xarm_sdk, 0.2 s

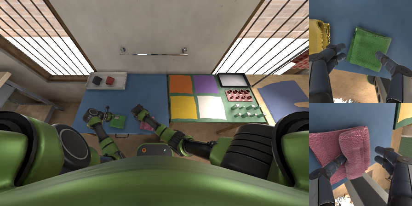R 368 54 806, -5 -55 -83, -7 -83 55, 62, tips 0 -41 145, 12 39 147, -12 39 147. L 383 364 852, 25 10 -96, 6 -99 -9, 65, tips 0 42 145, 12 -40 146, -12 -40 146. Base. Head 0 63. Camera 95 1 1705, 45 0 -89, 0 -100 0
right.set_servo_cartesian([368.2, 54.3, 806.4, 146.6, 0.0, -4.7])
right.set_gripper_position(421)
right.move_thumb(0.0, -40.6, 145.5)
right.move_index(11.5, 39.0, 146.6)
right.move_middle(-11.5, 39.0, 146.6)
left.set_servo_cartesian([383.1, 363.7, 852.4, -174.9, -15.0, 2.0])
left.set_gripper_position(436)
left.move_thumb(0.0, 41.6, 145.2)
left.move_index(11.5, -40.3, 146.3)
left.move_middle(-11.5, -40.2, 146.1)
base.move(0.0, 0.0, 0.0)
head.move(0.0, 63.1)

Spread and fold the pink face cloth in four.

right.set_servo_cartesian([368.2, 54.4, 803.6, 153.7, -0.1, -4.8])
right.set_gripper_position(443)
right.move_thumb(0.0, -41.7, 145.5)
right.move_index(11.5, 40.9, 146.6)
right.move_middle(-11.5, 40.5, 146.6)
left.set_servo_cartesian([383.3, 364.0, 852.2, -174.9, -14.9, 2.1])
left.set_gripper_position(438)
left.move_thumb(0.0, 41.3, 145.2)
left.move_index(11.5, -40.5, 146.4)
left.move_middle(-11.5, -40.0, 146.2)
base.move(0.0, 0.1, 0.0)
head.move(0.1, 63.0)
